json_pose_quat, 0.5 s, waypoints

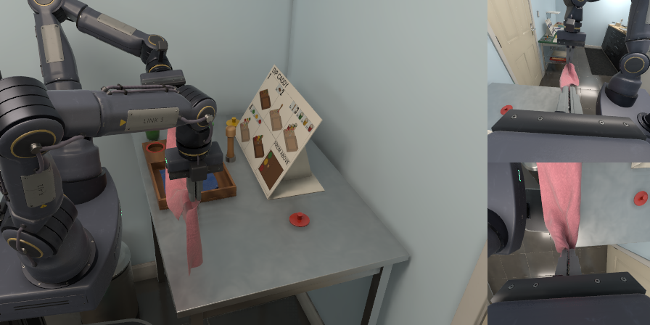R 367 -147 277, -2 10 -99, 99 15 0, 2. L 331 108 350, 13 -92 -37, -99 -14 0, 2. Base. Camera 323 -946 900, 15 81 -56, 98 -17 2
{"right": {"position": [0.367, -0.147, 0.277], "rotation": [0.040, -0.651, -0.757, -0.033], "gripper": 0.002}, "left": {"position": [0.331, 0.108, 0.350], "rotation": [0.367, 0.625, -0.542, 0.426], "gripper": 0.002}, "base": [0.000, 0.000, 0.000]}

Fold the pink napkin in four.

{"right": {"position": [0.363, -0.144, 0.267], "rotation": [0.018, -0.654, -0.756, -0.014], "gripper": 0.004}, "left": {"position": [0.326, 0.111, 0.344], "rotation": [0.361, 0.632, -0.546, 0.415], "gripper": 0.000}}
